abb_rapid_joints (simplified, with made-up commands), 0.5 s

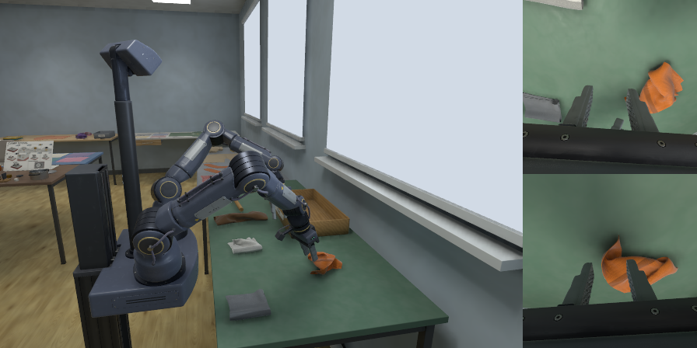R joints 5 52 24 90 -65 38 38, 592 -86 101, 35 10 -93, -30 95 -1, 40. L joints 16 42 32 88 -27 57 -58, 527 117 181, 2 -33 -94, 99 13 -2, 41. Torso joints 596. Base. Camera 198 -1098 688, 19 95 -25, 98 -20 0
T_ROB_R: MoveAbsJ [4.5,52.4,23.9,89.8,-64.5,38.4,38.4], v10, fine, tool0;
T_ROB_R: g_MoveTo 40.3;
T_ROB_L: MoveAbsJ [15.8,41.7,32.5,87.7,-26.6,57.1,-58.4], v10, fine, tool0;
T_ROB_L: g_MoveTo 41.1;
Set_torso [595.9];
Set_base [0.0,0.0,0.0];

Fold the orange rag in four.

T_ROB_R: MoveAbsJ [-2.5,54.9,15.1,91.3,-72.8,32.6,59.4], v80, fine, tool0;
T_ROB_L: MoveAbsJ [33.0,43.6,42.7,90.8,-17.2,55.4,-79.7], v150, fine, tool0;
